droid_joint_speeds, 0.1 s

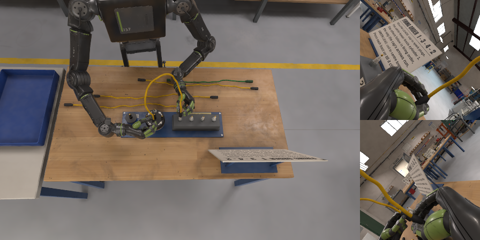R joints 42 21 -46 61 137 -57 -9, 524 8 165, -47 88 -1, 88 47 4, 11, tips 14 32 125, 23 58 125, 6 59 124, -10 43 56, -22 42 51. L joints 5 34 -43 116 118 53 -7, 500 152 161, 84 -54 0, -54 -84 -7, 11, tips 15 -31 124, 24 -56 125, 7 -57 125, -10 -43 55, -22 -42 51. Torso joints 465. Base. Camera 900 13 1111, -35 12 -93, 19 98 6

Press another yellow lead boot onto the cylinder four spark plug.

[-0.01, -0.08, 0.02, -0.16, -0.01, -0.07, -0.10, 1.00, 0.000, 0.000, 0.000, 0.000, 0.000, 0.000, 0.000, 0.000, 0.000, 0.000, 0.000, 0.000, 0.000, 0.000, 0.000, -0.02, -0.04, -0.01, -0.09, -0.10, -0.03, 0.09, 1.00, 0.000, 0.000, 0.000, 0.000, 0.000, 0.000, 0.000, 0.000, 0.000, 0.000, 0.000, 0.000, 0.000, 0.000, 0.000, 0.000, 0.000, 0.000, 0.00]
